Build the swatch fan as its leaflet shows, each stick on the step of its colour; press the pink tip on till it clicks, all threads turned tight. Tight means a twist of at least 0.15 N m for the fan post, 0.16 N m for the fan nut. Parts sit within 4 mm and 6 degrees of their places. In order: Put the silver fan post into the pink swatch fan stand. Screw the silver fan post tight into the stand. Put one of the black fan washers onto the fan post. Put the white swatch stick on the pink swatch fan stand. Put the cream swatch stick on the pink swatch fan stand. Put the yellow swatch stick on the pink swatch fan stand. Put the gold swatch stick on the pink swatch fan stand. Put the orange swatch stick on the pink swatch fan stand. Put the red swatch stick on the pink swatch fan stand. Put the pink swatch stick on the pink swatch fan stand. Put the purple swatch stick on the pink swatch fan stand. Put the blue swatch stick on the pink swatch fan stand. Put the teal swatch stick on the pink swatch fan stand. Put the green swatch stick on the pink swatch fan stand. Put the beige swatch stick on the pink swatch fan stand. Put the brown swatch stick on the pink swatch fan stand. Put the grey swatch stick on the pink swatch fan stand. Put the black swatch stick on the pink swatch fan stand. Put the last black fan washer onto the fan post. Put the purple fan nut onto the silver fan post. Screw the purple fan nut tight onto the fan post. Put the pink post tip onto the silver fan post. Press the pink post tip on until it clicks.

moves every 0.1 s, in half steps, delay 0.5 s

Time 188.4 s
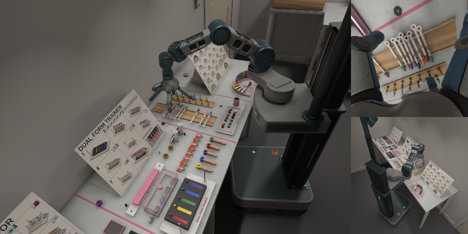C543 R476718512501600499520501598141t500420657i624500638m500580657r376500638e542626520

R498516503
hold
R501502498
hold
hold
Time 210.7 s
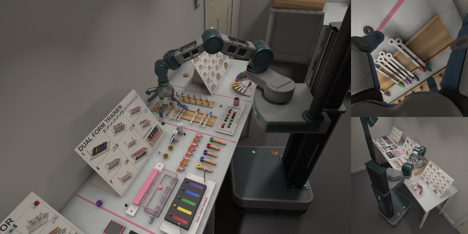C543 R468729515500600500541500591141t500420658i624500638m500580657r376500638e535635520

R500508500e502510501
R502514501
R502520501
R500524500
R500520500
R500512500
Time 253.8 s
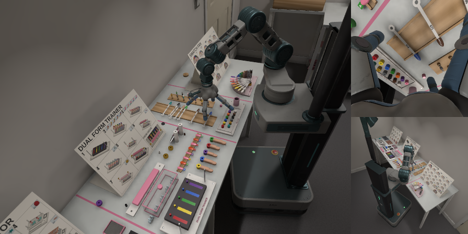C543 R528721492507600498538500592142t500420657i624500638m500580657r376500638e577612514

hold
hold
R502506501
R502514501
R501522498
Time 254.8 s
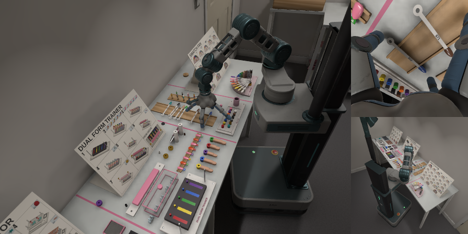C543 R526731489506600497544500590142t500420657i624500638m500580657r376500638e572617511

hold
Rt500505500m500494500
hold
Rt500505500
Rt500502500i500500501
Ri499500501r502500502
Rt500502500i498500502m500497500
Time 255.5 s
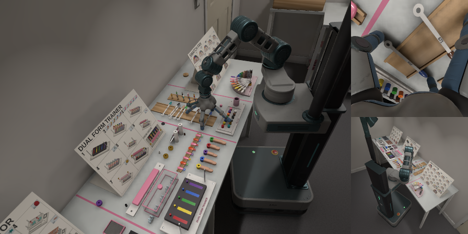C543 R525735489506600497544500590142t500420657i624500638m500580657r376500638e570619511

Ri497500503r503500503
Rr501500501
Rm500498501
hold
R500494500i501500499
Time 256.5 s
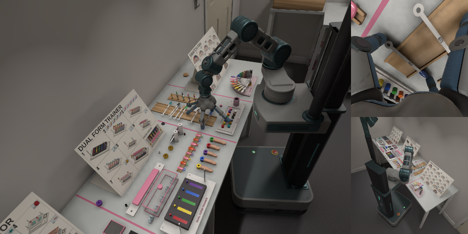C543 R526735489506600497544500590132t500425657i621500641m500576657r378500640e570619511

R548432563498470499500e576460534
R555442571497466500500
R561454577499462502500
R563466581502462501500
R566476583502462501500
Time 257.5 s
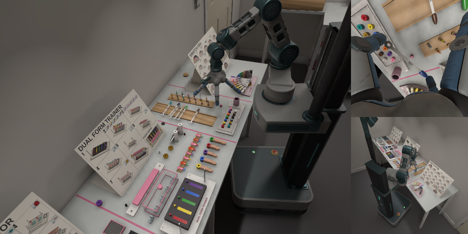C543 R543709512504600497508502600132t500425657i622500640m500576658r378500640e598602523

R568498584503460502500
R568500584502460501500
R566502583500462500500
R563502578500464500500
R555500571503466500500
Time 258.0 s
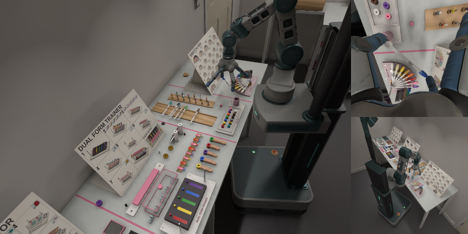C543 R560706535502600499471502596132t500425657i622500640m500576658r378500640e616597527

R548500561503470500500
R540500550501476498500
R532500542501482498500
R521500529501488498500
R515500518500492500500
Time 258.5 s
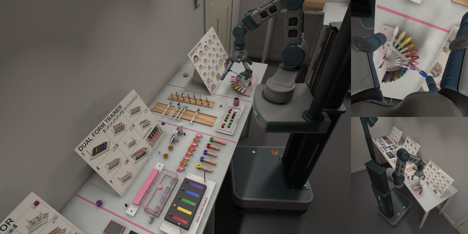C543 R578706557500600499439501579132t500425657i622500640m500576658r378500640e627596529

R508500510502496501500
hold
R500500500
hold
hold
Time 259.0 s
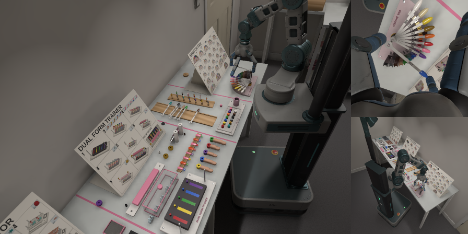C543 R588706570500600499424500565132t500425657i622500640m500576658r378500640e629596531

R500506500500498500500e502508501
R500514500
R501520498500496500500
R498526499
R498526499
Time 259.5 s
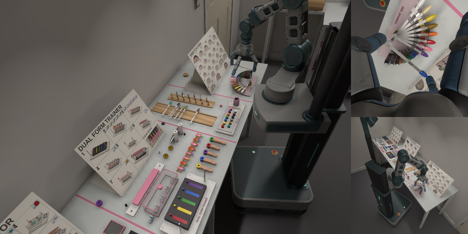C543 R589706571500600500423500564132t500425657i622500640m500576658r378500640e630596532

R500522500
R500516500
R500512500
R501508498
R500506500
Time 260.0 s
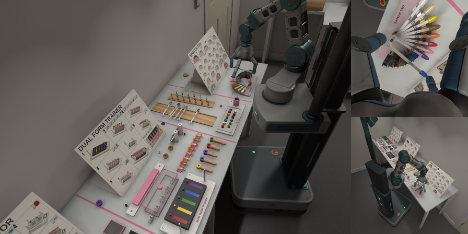C543 R589712571500600500421500562132t500425657i622500640m500576658r378500640e628598534

hold
hold
hold
R500508500
R500516500
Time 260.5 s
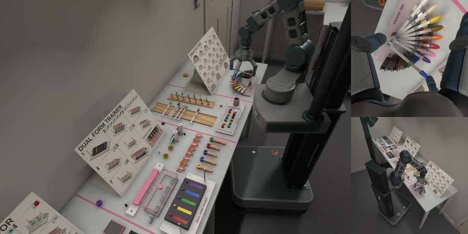C543 R589715571500600500421500562132t500425657i622500640m500576658r378500640e626599535

R500526500
R500530500
R501528498
R501522498
R500516500
R500510500
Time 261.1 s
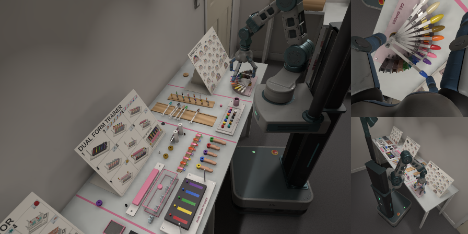C543 R589717571500600500421500562132t500425657i622500640m500576658r378500640e625599536

hold
R500500500
hold
hold
Rt500501500m500498500
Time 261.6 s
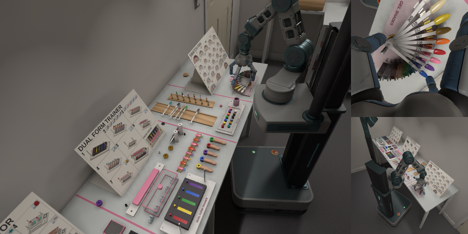C543 R589724571500600500421500562132t500425657i622500640m500576658r378500640e622602540

R500500500m500499500
Rt500499500m500501500
Rt500497500m500503500
Rt500495500m500505500
Rt500495500m500504500
Rt500497500i501500499m500502500r499500499
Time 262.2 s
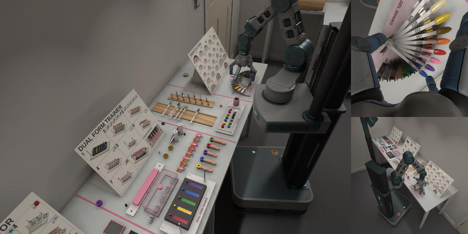C543 R589724571500600500421500562132t500425657i622500640m500576657r378500640e621602540

Ri502500498r498500498
hold
hold
R500488500r499500499
R500474500
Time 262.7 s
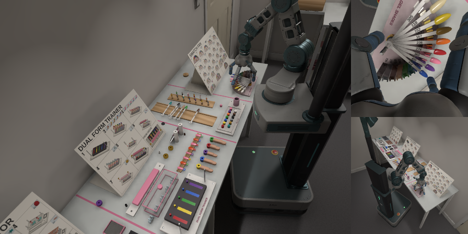C543 R589724571500600500421500562142t500420657i622500640m500580657r378500640e621602540

R500454500
R498440499t500501500
R491442491498502499500
R481452482498504499500
R462464464500508500500
R445474447500514500500
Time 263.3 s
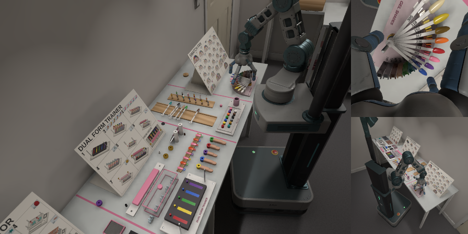C543 R589721571500600500421500562142t500419657i623500639m500580657r376500638e623601539

R431480435498516499500
R423484429498518499500
R421486428498518499500
R420486429497518500500
R419486431496518502500e458510497
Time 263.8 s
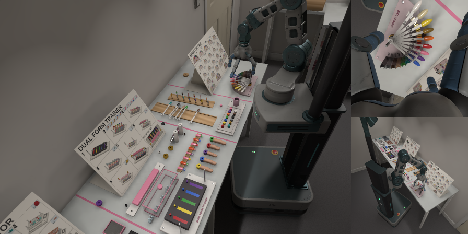C543 R585708567500600500424500564141t500420657i623500639m500580657r376500638e628597531

R416488431494520501500
R417490434496520499500
R412494438496518499500
R409496441494518501500
R410496444494520501500
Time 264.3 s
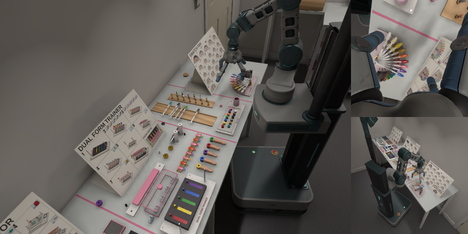C543 R565703548501600500435501576141t500420657i623500639m500580657r376500638e620596529

R406498449496520502500
R404502452497520500500
R402506456496520499500
R401510460496518499500
R400514464496518499500e413538492
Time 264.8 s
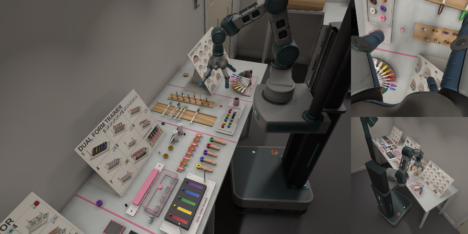C543 R542701531501600496450504587141t500420657i623500639m500580657r376500638e604599529

R400516464497520500500e415542492
R400520469497520500500e412544490
R400526472497518500500
R401532474497518500500
R401534474499518502500
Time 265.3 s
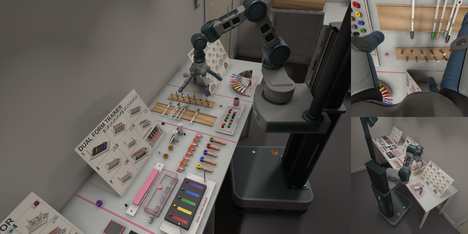C543 R517702518501600492467508594141t500420657i624500639m500580657r376500638e581605528

R404538477500518500500
R410544478500518500500
R423546485500514500500
R438546488500512503500e447550485
R454542492500508503500e464542489
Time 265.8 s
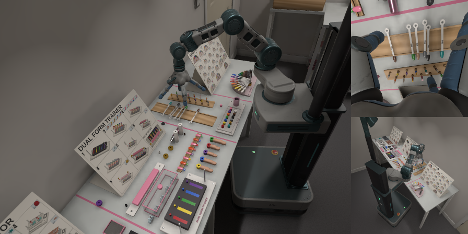C543 R490708509501599490485510598141t500420657i624500639m500580657r376500638e556617524

R471538497500506503500e476532493
R484528499
R496518499
R500508500
R500504500500500500500
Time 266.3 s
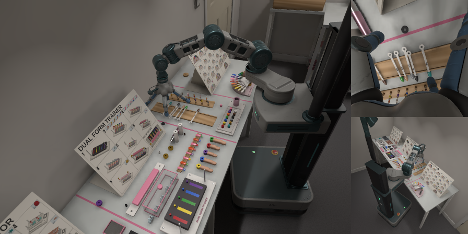C543 R467720503501599489500511599141t500420657i624500639m500580657r376500638e533633518

hold
hold
hold
R500506500
R500512500
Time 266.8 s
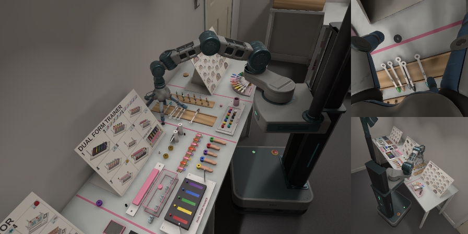C543 R464726502500599490502510599141t500420657i624500639m500580657r376500638e531636518

R498518499
R498520499
R498518499
R500512500
hold
R504502498
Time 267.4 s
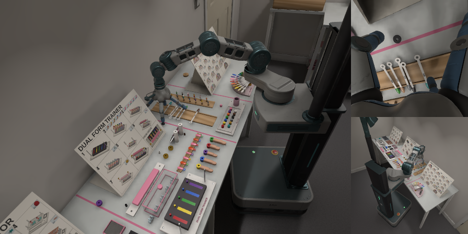C543 R464728502500599489502511599141t500420657i624500639m500580657r376500638e530637518

R509500494
R511498491
R512498489
R514500490
R513500492
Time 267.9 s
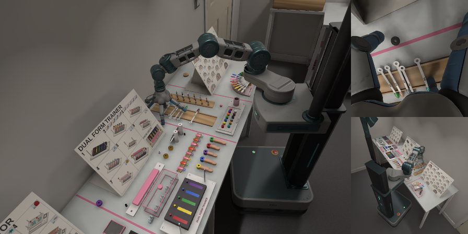C543 R464731502500599489502511599141t500420657i624500639m500580657r376500638e530639517

R511500491
R507500493
R505500496
hold
hold
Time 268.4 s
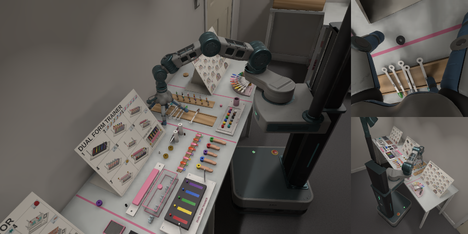C543 R467731500500599490502510599141t500420657i624500639m500580657r376500638e532636516

hold
R500494500
R501486506500502500500
R502480518501508498500
R504480532504514498500
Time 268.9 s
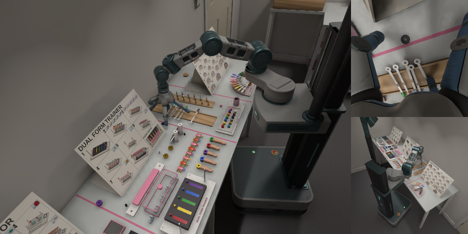C543 R468731499500599490502510599141t500420657i624500639m500580657r376500638e533636516

R506486543508520499500e512494511
R508496547513524499500
R508502547513526499500
R506506541510522500500
R504506532506518499500
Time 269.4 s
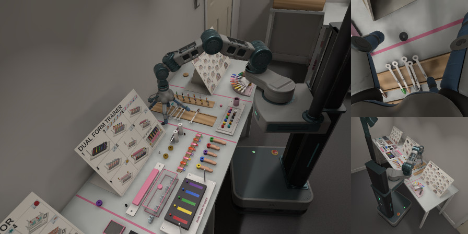C543 R469727502500600491508509599141t500420657i624500639m500580657r376500638e534634518

R504506525503514500500
R503508517
R501506508500504500500
R500504503
hold
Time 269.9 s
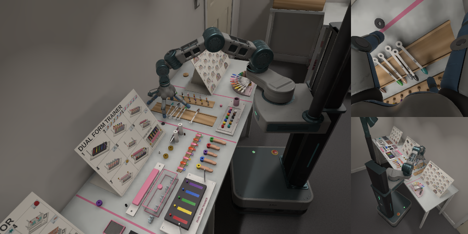C543 R470728513500600499527501596141t500420657i624500639m500580657r376500638e536633519

R500500500
hold
hold
R500506500
R500514500
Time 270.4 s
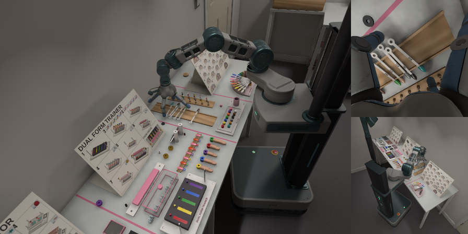C543 R471729516500600500532500595141t500420657i624500639m500580657r376500638e536633521

R502522501
R502524501
R500520500
R500512500
R500506500
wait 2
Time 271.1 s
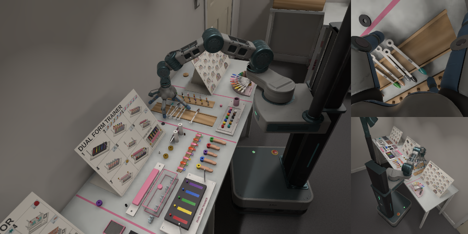C543 R471732516500600500532500595141t500420657i624500639m500580657r376500638e535634521

hold
Rt500506500m500495500
hold
Rm500495500
Rm500498500
Ri499500500r502500501
Ri499500501r502500502
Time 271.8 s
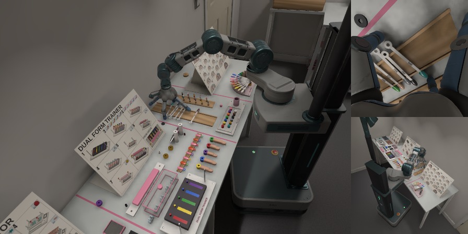C543 R471735516500600500532500595141t500420657i624500639m500580657r376500638e535636520

Ri498500502r503500502
Ri498500502r502500502
hold
hold
R500494500
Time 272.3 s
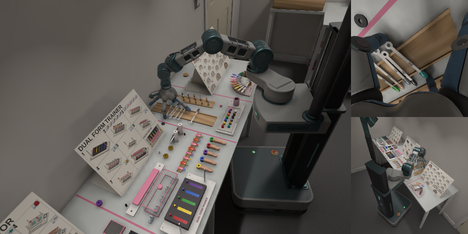C543 R471735516500600500532500595132t500425657i623500639m500576657r377500639e535636520

R500482500
R507464497
R516442494500496500500e526468501
R533428491500492500500e545454502
R557424489501488498500e565444502
R578430489501486498500
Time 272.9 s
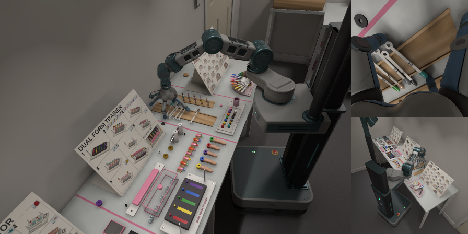C543 R471734516500600500532500595132t500425657i621500641m500577657r379500641e535636520

R589440494500484500500
R597452502498484499500
R602462508500484497500
R605468515500482497500
R605474520500482497500
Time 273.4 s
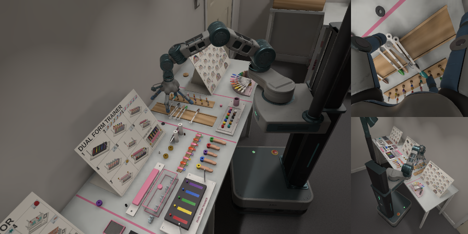C543 R478719515499600500527500596132t500425657i621500641m500577657r380500641e544626521

R604478526500482497500
R604484534500480497500
R602488540500478497500
R600492546501478498500
R596494551501478498500
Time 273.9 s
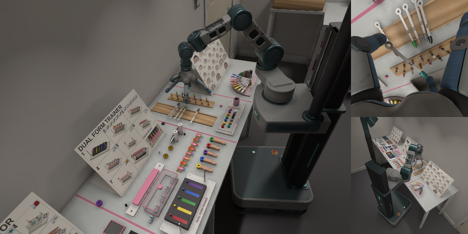C543 R504707516499600500512500599132t500425657i621500641m500577657r380500641e569610524

R594498554500476497500
R592500557500476497500
R591502562500476497500
R587504564501476498500
R585506567500476500500
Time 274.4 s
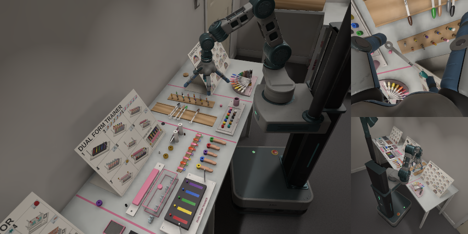C543 R531702525499600500493500600132t500425657i621500641m500577657r380500641e593600528

R584506569500476500500
R583508570501476498500
R581508569501476498500
R578508570501476498500
R573508563501478498500
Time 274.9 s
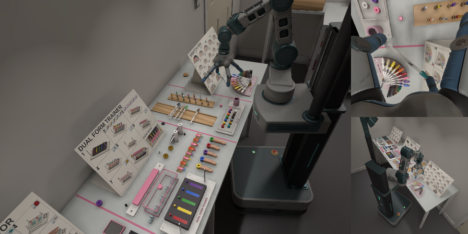C543 R555702541500600500470500595132t500425657i621500641m500577657r380500641e614596530

R563508556501480498500
R550506547501484498500
R540504538501488498500e513508506
R530504526501492498500
R520502517500494500500
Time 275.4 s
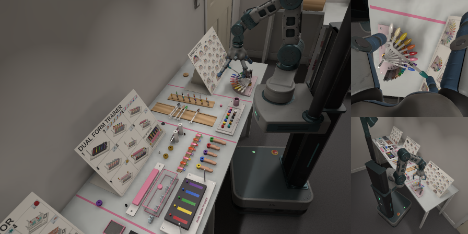C543 R579705562499600500448500585132t500425657i621500641m500577657r380500641e627596530

R508500510
R502500504
R500500500503500500500
hold
hold
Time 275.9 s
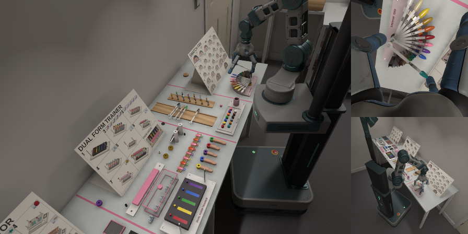C543 R590706572500600500438501578132t500425657i621500641m500577657r380500641e630597532

hold
R501506498
R501514498500498500500
R501522498500496500500
R501526498500496500500
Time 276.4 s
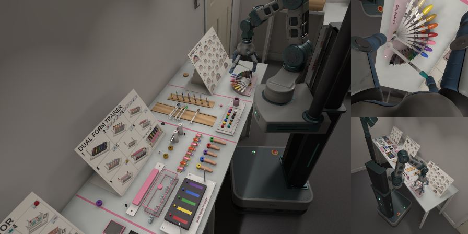C543 R591706573500600500437500577132t500425657i621500641m500577657r380500641e630597532

R500524500
R500522500
R500518500
R500512500
R500508500
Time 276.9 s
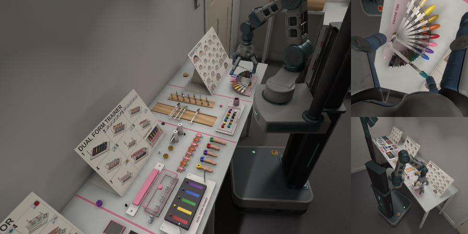C543 R591710573500600500435500576132t500425657i621500641m500577657r380500641e629597533

R500506500
hold
hold
hold
R500506500
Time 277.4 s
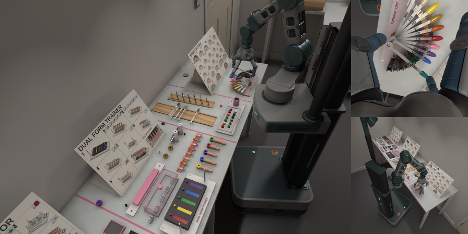C543 R591715573500600500435500576132t500425657i621500641m500577657r380500641e627598536

R500516500
R498524499
R498528499
R500526500
R500522500
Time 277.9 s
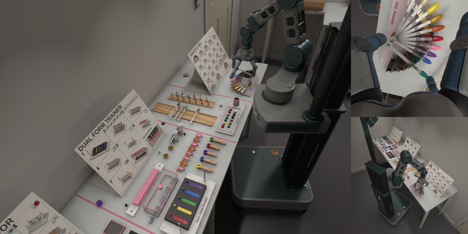C543 R591715573500600500435500576132t500425657i621500641m500577657r380500641e626598536

R500514500
R500510500
hold
hold
hold
